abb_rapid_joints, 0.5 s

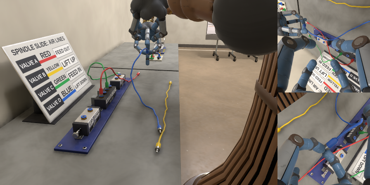R joints 87 54 -105 114 86 -78 21, 496 -248 178, -6 60 -80, 99 11 0, 0, tips 0 -9 162, 120 0 175, 0 9 162, -120 0 175. L joints 67 54 -101 141 60 -71 35, 466 16 323, 17 -62 -76, -76 42 -51, 60, tips 0 40 179, 40 0 179, 0 -40 179, -40 0 179. Torso joints 554. Base. Camera 359 855 414, 15 -91 -38, -99 -16 0
T_ROB_R: MoveAbsJ [87.3,54.5,-104.8,113.6,86.0,-77.6,21.1], vmax, fine, tool0;
T_ROB_R: g_MoveTo 0.0;
T_ROB_R: Set_thumb [0.0,-9.0,162.2];
T_ROB_R: Set_index [120.0,-0.2,175.1];
T_ROB_R: Set_middle [-0.3,9.2,162.4];
T_ROB_R: Set_ring [-119.8,-0.2,175.2];
T_ROB_L: MoveAbsJ [67.2,53.6,-101.0,141.0,60.4,-71.2,34.7], vmax, fine, tool0;
T_ROB_L: g_MoveTo 60.5;
T_ROB_L: Set_thumb [0.0,40.1,179.0];
T_ROB_L: Set_index [39.5,0.2,178.8];
T_ROB_L: Set_middle [0.3,-40.0,178.6];
T_ROB_L: Set_ring [-39.9,-0.2,178.6];
Set_torso [554.1];
Set_base [0.0,0.0,0.0];

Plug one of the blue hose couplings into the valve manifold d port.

T_ROB_R: MoveAbsJ [88.7,47.5,-106.6,115.7,90.5,-75.4,20.9], vmax, fine, tool0;
T_ROB_R: Set_thumb [0.0,9.0,145.3];
T_ROB_R: Set_index [116.1,-0.2,176.4];
T_ROB_R: Set_middle [-0.3,-18.8,134.4];
T_ROB_R: Set_ring [-115.3,-0.3,176.8];
T_ROB_L: MoveAbsJ [53.2,48.6,-99.4,136.5,50.3,-73.1,42.2], vmax, fine, tool0;
T_ROB_L: g_MoveTo 60.7;
T_ROB_L: Set_thumb [0.0,39.9,178.7];
T_ROB_L: Set_index [39.8,0.3,178.9];
T_ROB_L: Set_middle [0.3,-40.4,178.8];
T_ROB_L: Set_ring [-40.4,-0.2,178.6];
Set_base [0.1,-0.1,0.0];
